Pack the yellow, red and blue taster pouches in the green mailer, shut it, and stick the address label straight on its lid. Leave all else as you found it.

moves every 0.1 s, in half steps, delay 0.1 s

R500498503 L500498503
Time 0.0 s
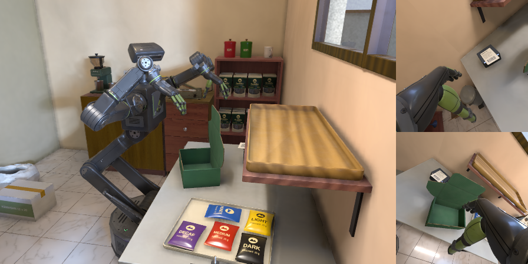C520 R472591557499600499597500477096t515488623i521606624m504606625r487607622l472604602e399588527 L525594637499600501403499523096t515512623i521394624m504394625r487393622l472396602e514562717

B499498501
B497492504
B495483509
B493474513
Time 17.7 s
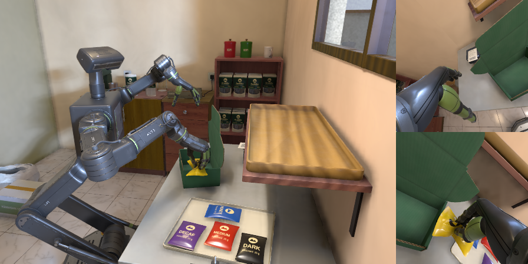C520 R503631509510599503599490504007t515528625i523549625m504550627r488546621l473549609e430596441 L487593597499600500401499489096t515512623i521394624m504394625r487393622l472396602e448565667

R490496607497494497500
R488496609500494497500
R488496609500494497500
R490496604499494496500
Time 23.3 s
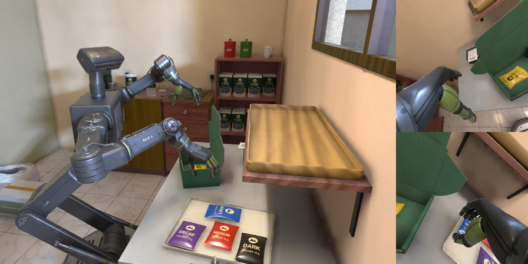C520 R506635492510599505599490493048t515515624i521578625m504578625r487579622l472581609e423596438 L487593597499600500401499489096t515512623i521394624m504394625r487393622l472396602e448565667

R527516405503510503500
R529520405501510501500
R531522406501508501500
R531524406501508501500
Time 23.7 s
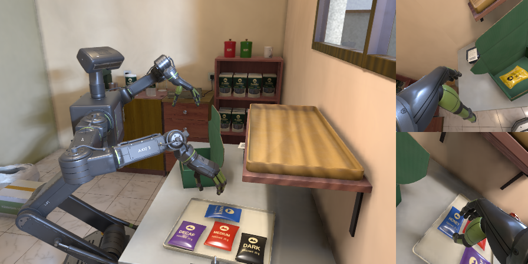C520 R512639471508599506599493485048t515515624i521578625m504578625r487579622l472581609e416597437 L487593597499600500401499489096t515512623i521394624m504394625r487393622l472396602e447565667

R532524405501510501500
R534526407501510501500
R532528414501508501500
R524536434501506501500
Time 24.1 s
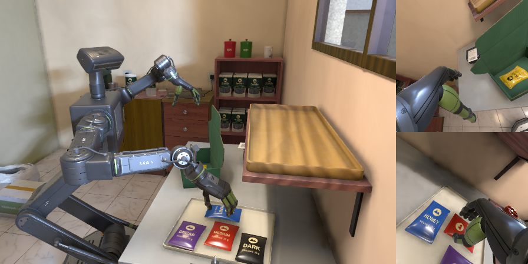C520 R519646450506600507598496479048t515515624i521578625m504578625r487579622l472581609e416597437 L487593597499600500401499489096t515512623i521394624m504394625r487393622l472396602e447565667

R514540460500506500500
R505532482
R500520494
R499508501
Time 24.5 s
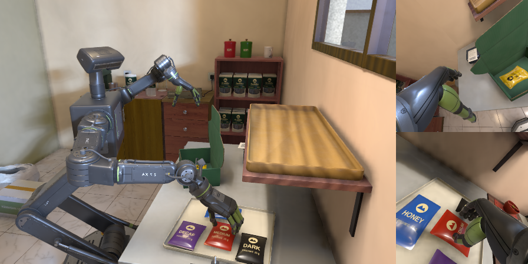C520 R521653442506600508597496476048t515515624i521578625m504578625r487579622l472581609e419598437 L487593597499600500401499489096t515512623i521394624m504394625r487393622l472396602e447565667

hold
hold
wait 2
R498496504
hold
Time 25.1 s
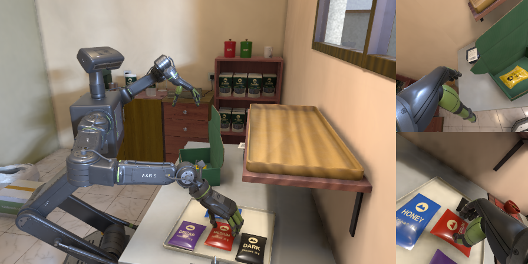C520 R522654442506600508597496476048t515515624i521578625m504578625r487579622l472581609e419599437 L487593597499600500401499489096t515512623i521394624m504394625r487393622l472396602e447565667

hold
R499496501
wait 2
R492502500
R485508498501500501500
R485518498
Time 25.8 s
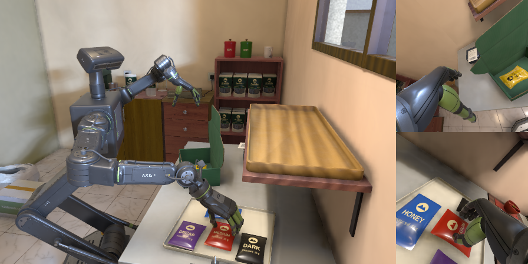C520 R521655442506600508597496476048t515515624i521578625m504578625r487579622l472581609e419598437 L487593597499600500401499489096t515512623i521394624m504394625r487393622l472396602e447565667

R492524500
R497524500
R499518501t500505500i500495500m500495500r500495500l500496500
R497514500
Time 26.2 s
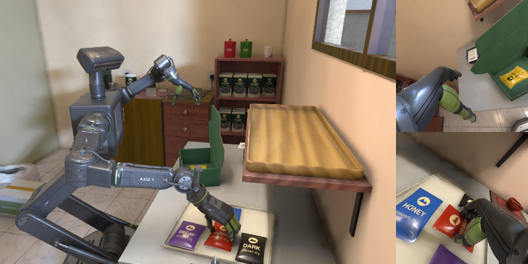C520 R519659442506599508597497476047t515515624i521578625m504577625r487579622l472581609e418599437 L487593597499600500401499489096t515512623i521394624m504394625r487393622l472396602e447565667

R497512500i500495500m500495500r500495500l500496500
Rt500504500i500495500m500495500r500495500l500496500
Ri500495500r500495500l500495500
Rt500504500i500495500m500496500r500495500l500495500
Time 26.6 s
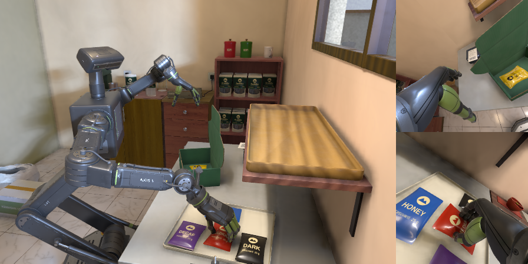C520 R520660442506599508597496476040t515518624i521573625m504572625r487574622l472576609e418599437 L486593597499600500401499489096t515512623i521394624m504394625r487393622l472396602e448565667

Rt500505500i500495500m500496500r500494500l500495500
Ri500494500m500496501r500494500l500495500
Rt500501500i500494500m500496501r500494500l500495500
R497512503i500493500m500496501r500494499l500494500
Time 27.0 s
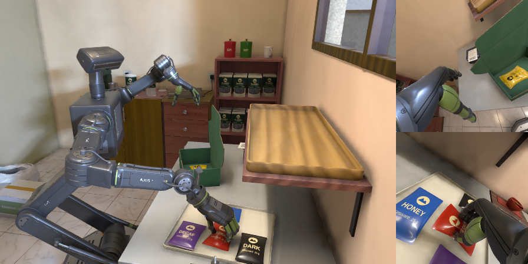C520 R520660441506599508597496476035t515519625i521569626m504568625r487568622l472569609e418599437 L486593597499600500401499489096t515512623i521394624m504394625r487393622l472396602e448565667

Ri500492499m500495500r500494499l500494500
Ri500492499m500494500r500494500l501494500
R494512503i500492499m500494500l501494500
Ri500493500m500499500r500494500l500494500
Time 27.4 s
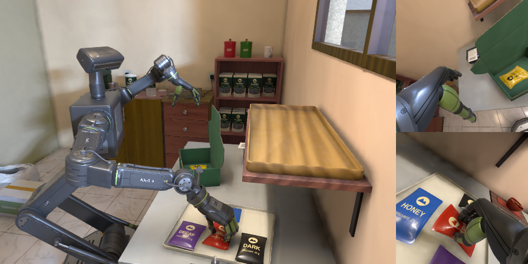C520 R520660441506599508597496476032t515517625i521563626m504564626r487562622l472562609e418599437 L486593597499600500401499489096t515512623i521394624m504394625r487393622l472396602e448565667

R494512503500502503500i500493500r501493499l500494500
Ri500492499r501493499l500494500
R494512503500500503500i500490499r500493499l500494500
Rt500509499i500493498m500499500r500498499l500500499
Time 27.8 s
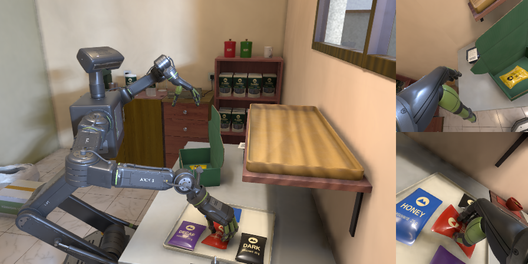C520 R520659441507599508597496475029t516517625i521559627m504563625r487558622l472555610e418599437 L486593597499600500401499489096t515512623i521394624m504394625r487393622l472396602e448565667

Rt500517497i499490496m500497499r500496498
Rt501524495i499487494m500495498r501495498l500502500
Rt501524495i499487495r501496499
Rm500496499l500499500
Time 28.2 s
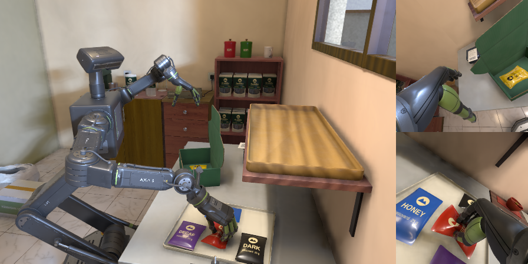C520 R520660442506599508597496476020t516522624i521554626m504560624r487556622l472554609e418599437 L486593597499600500401499489096t515512623i521394624m504394625r487393622l472396602e448565667

Ri498488496m500497500l500498500
Rt500518496i498487496m500496500l500497500
Rt500518495i498486495m500495499r500498499l500497500
Rt501519495i499485495m500495499l501497500
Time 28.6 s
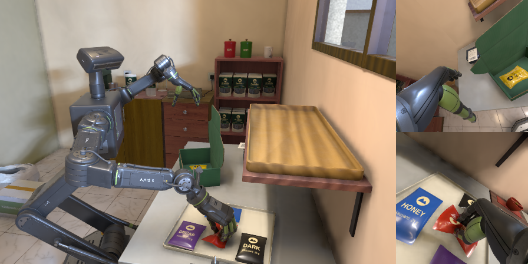C520 R520660442507599508597496476013t516527624i521553626m504558624r488554622l472552609e418599437 L486593597499600500401499489096t515512623i521394624m504394625r487393622l472396602e448565667

R496512501t501519495m500494499
hold
R496506501t501520494i497486494l500499500
R494500503t501522494m501494498
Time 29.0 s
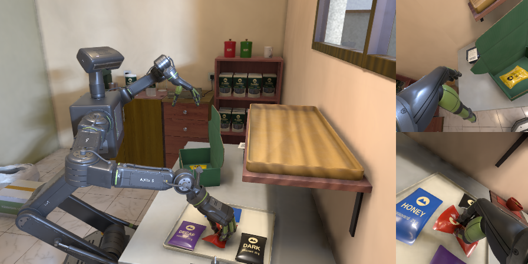C520 R520660442507599508597496476011t516527624i523550626m504556625r488554621l473549609e418599437 L486593597499600500401499489096t515512623i521394624m504394625r487393622l472396602e448565667

R496486501
R496468501
R495446507m500495498
R494430514
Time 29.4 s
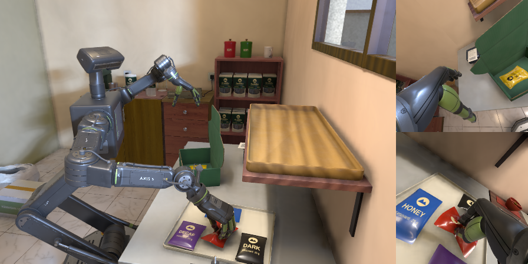C520 R519657441505600508597497476009t516529624i518551626m504554624r488553621l472549609e418598437 L487593597499600500401499489096t515512623i521394624m504394625r487393622l472396602e448565667

R485434543499496499500
R476448574499492499500
R469460591497490497500m500495498
R468464595497490497500
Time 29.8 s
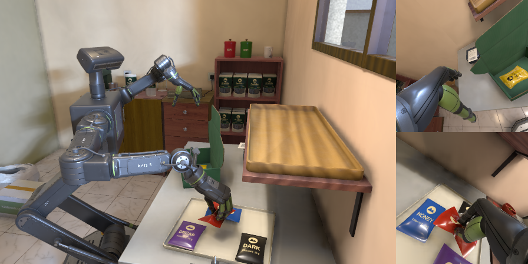C520 R517644450506600508597496478009t516529624i518551626m504554625r488553621l472549609e415597437 L487593597499600500401499489096t515512623i521394624m504394625r487393622l472396602e447565667

R468466598497492500500
R469464596499492499500
R470466598497490497500
R470468598497490497500
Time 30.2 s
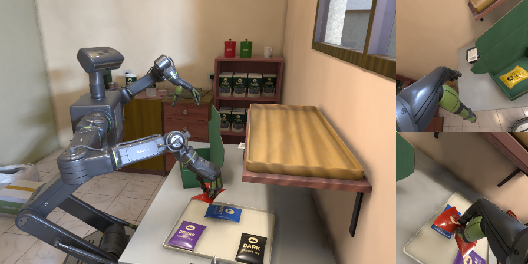C520 R511637470508600506599493484009t517529624i518551626m504553625r488553621l472549609e415596436 L487593597499600500401499489096t515512623i521394624m504394625r487393622l472396602e447565667

R475472599499490499500e535496509 Le500500500
R477478602499488499500
R482482604497488497500
R484492604496488498500
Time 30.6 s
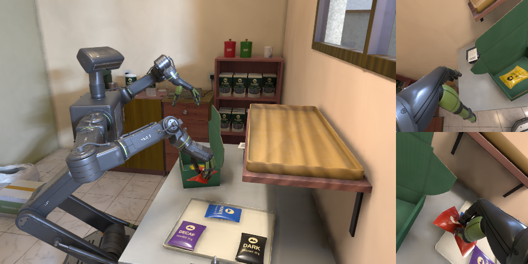C520 R506631492510599505599490492009t517529624i518551626m504553625r488553621l472549609e422596438 L487593597499600500401499489096t515512623i521394624m504394625r487393622l472396602e447565667

R489494606497486497500
R490496607497486497500
R490496604497488497500e580494546
R490496604499486496500e577490551
